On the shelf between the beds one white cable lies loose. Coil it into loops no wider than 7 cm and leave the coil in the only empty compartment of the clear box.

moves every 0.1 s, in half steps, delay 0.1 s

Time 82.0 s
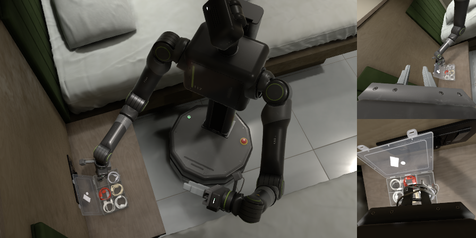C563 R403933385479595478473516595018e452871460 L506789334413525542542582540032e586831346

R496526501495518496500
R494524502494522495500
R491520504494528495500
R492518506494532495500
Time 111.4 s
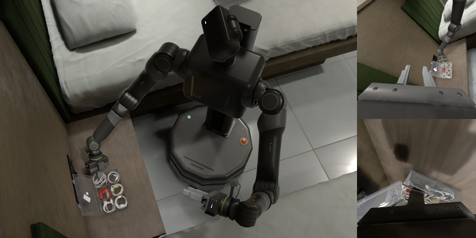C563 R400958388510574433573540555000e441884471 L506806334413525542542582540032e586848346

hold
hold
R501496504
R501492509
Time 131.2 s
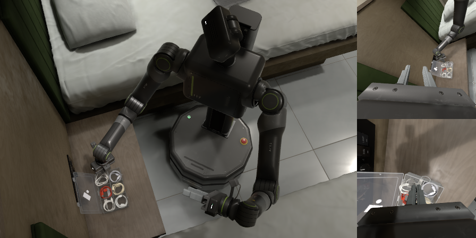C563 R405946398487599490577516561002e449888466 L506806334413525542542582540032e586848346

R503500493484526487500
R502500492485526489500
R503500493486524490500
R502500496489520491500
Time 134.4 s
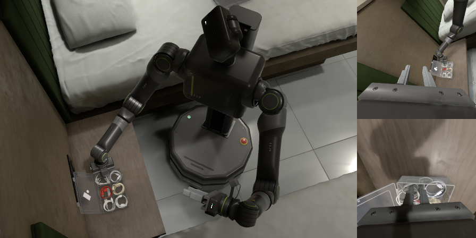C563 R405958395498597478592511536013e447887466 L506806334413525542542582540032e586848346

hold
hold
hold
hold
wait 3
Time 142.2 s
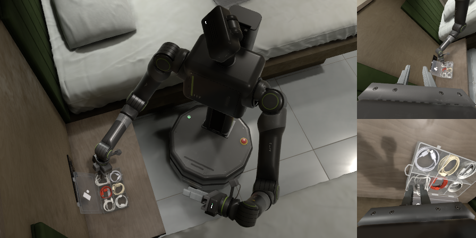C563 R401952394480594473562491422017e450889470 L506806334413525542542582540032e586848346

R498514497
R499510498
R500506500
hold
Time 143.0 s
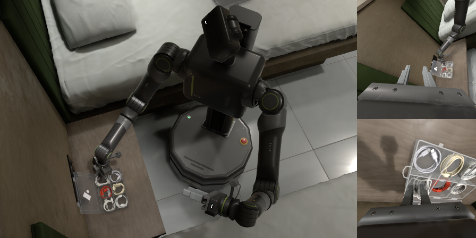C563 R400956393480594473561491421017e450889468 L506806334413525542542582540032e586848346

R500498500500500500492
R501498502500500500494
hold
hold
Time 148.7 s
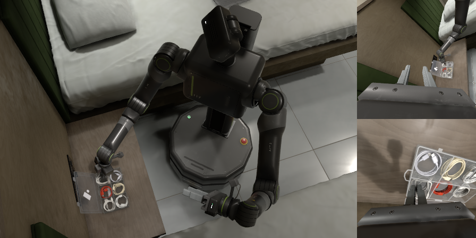C563 R402956395478596480558496419005e452890468 L506806334413525542542582540032e586848346

hold
hold
hold
R501502502502504496500
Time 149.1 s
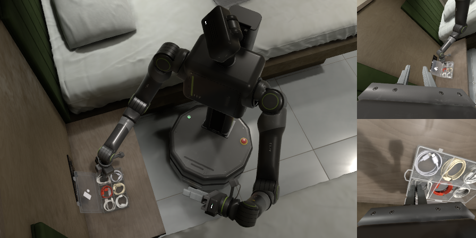C563 R403956395478596481557497418005e453890468 L506806334413525542542582540032e586848346

R501506502504508492500
R503506501508510490500
R503508501506512488500
R503508501506512488500
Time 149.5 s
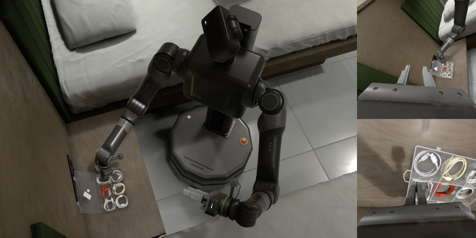C563 R403958395483598486552497415005e451889465 L506806334413525542542582540032e586848346

R503506501506512488500
R503506501506512488500
R503506501506510491500
hold
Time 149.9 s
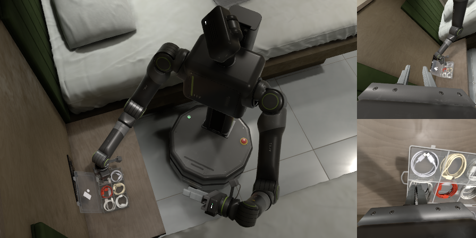C563 R403960395491599492544497410005e448886459 L506806334413525542542582540032e586848346

hold
hold
hold
R502498499500500500507
hold
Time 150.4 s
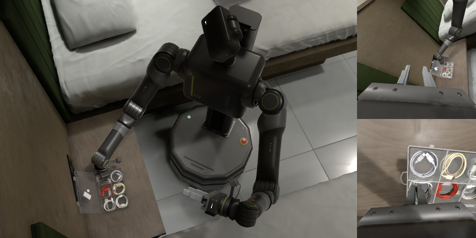C563 R403960395491599493543497410005e448886458 L506806334413525542542582540032e586848346

R502498499
R502498499
hold
hold
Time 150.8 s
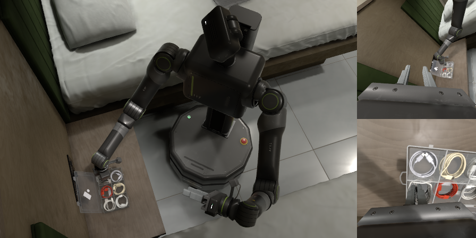C563 R403960395491599493543497410005e448886457 L506806334413525542542582540032e586848346

hold
hold
hold
hold
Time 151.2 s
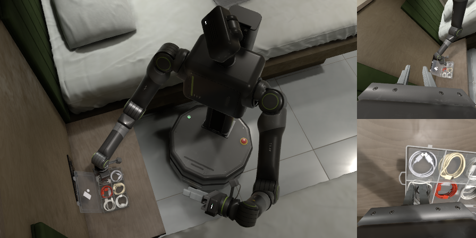C563 R403960395491599493543497410012e448886457 L506806334413525542542582540032e586848346

R501496502
R501490502
R501484502
R502478503
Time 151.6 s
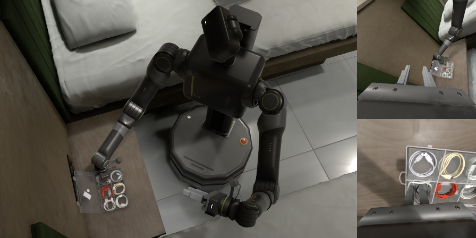C563 R403959395491599493543497410012e448886458 L506806334413525542542582540032e586848346

R505474504
R505474504497498499500
R502472503496496501500
R503464505493494505500
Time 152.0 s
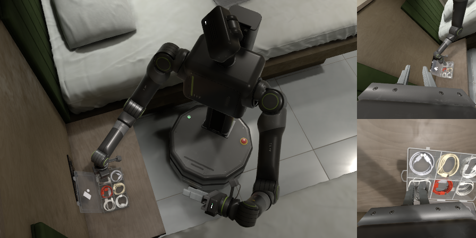C563 R404954395492599492543496410012e448886460 L506806334413525542542582540032e586848346

R508458504490492507500
R509458506489490505500
R508464504489490505500
R505480504
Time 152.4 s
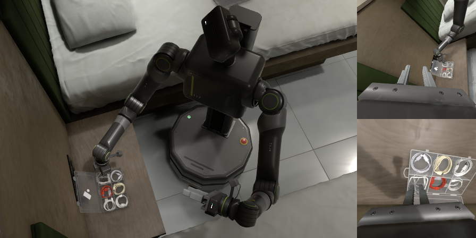C563 R405945396488598484550492414012e448888470 L506806334413525542542582540032e586848346

R501492502498498501500
hold
hold
R497506495504508499507
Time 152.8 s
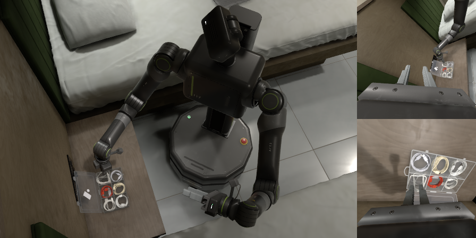C563 R406944396488598482551491415012e448889470 L506807334413525542542582540032e586848346

R489516488508516497500
R486520483509520496500
R483522483509524496500
R485522481509524496500
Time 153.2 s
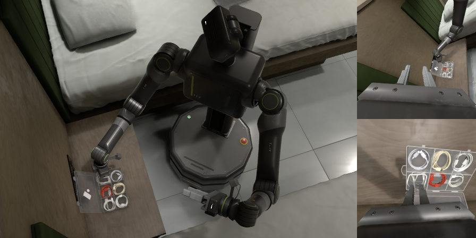C563 R403948393488599489540495409018e447887464 L506807334413525542542582540032e586848346

R486522483509522496500
R490518490508514497500
R497516495504508499500
R499514498
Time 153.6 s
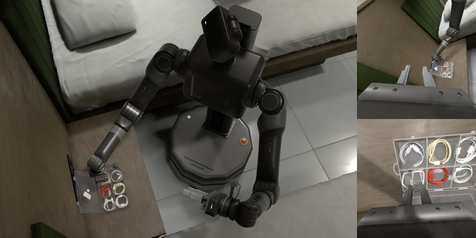C563 R400953390490599497527500404019e445883452 L506807334413525542542582540032e586848346

R500514500
R501514502
R502516503
R501514502
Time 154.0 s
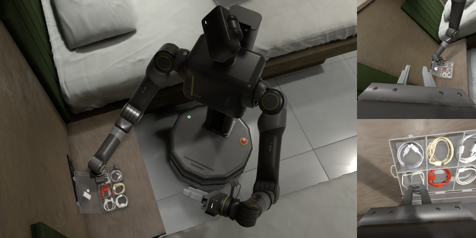C563 R400956390490599497526500404019e446882450 L506807334413525542542582540032e586848346

R501514502
R501510502
R503508501
R501504502
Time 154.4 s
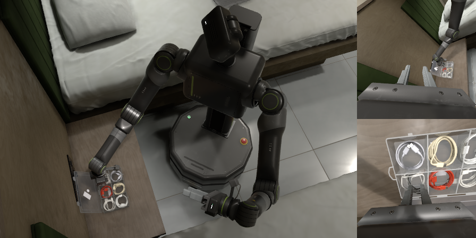C563 R400959390490599497526500404019e446881449 L506806334413525542542582540032e586848346

R501500502
hold
hold
R501494502
R501490502
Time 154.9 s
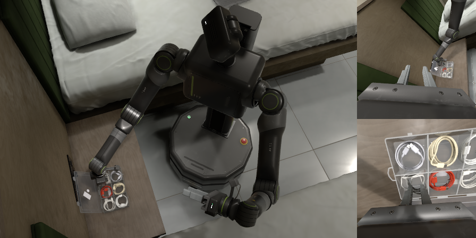C563 R400959390490599497526500404019e446881449 L506806334413525542542582540032e586848346

R501486502
R501484502
R501482502
R502480503498500501500
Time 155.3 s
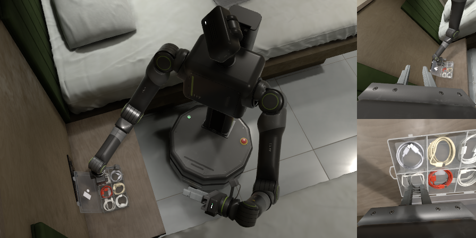C563 R400957390490599497526500404019e446882450 L506806334413525542542582540032e586848346

R502472503495498503500
R502466506492496506500
R502464506493496507500
R503470505495496506500
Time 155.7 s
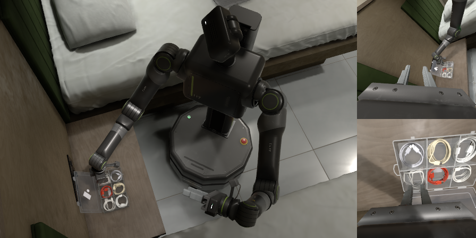C563 R400950391486599492529497404019e447885457 L506806334413525542542582540032e586848346

R501482502
hold
hold
hold
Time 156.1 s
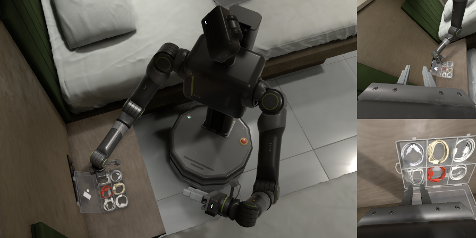C563 R400948391485598491530496405019e447885458 L506807334413525542542582540032e586848346

R505484511492492506540
R512468521485484510540
R516458530481478511540
R519454531477476513540
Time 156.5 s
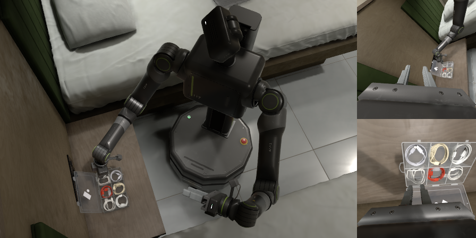C563 R402942395481596480540489409019e449889470 L506806334413525542542582540032e586848346

R519452531479476515540
R519452531479476515537
R517456527479478512500
R514464524482480510500
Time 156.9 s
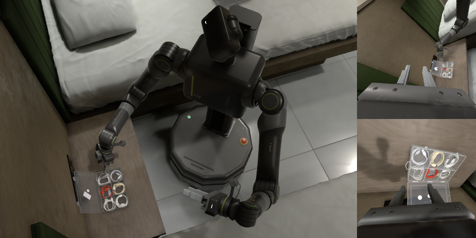C563 R406933400476590463555482419065e450890485 L506806334413525542542582540032e586848346

R509478513490488507500
hold
hold
R501500502
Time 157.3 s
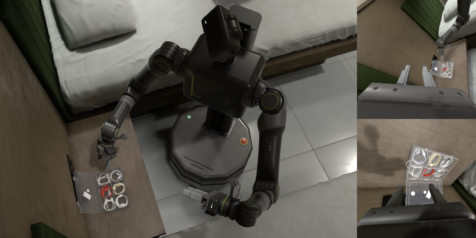C563 R407930403475586456561479424066e450889494 L506806334413525542542582540032e586848346

hold
hold
hold
hold
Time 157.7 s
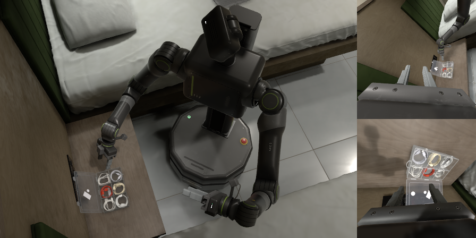C563 R407930403476586456561479424066e450889494 L506806334413525542542582540032e586848346

hold
hold
hold
hold
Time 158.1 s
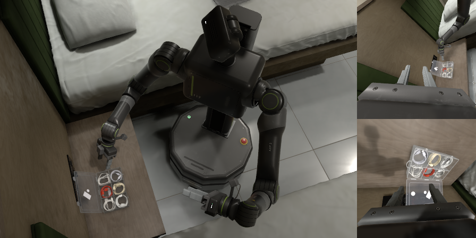C563 R407930403476587456561479424066e450889494 L506806334413525542542582540032e586848346

done
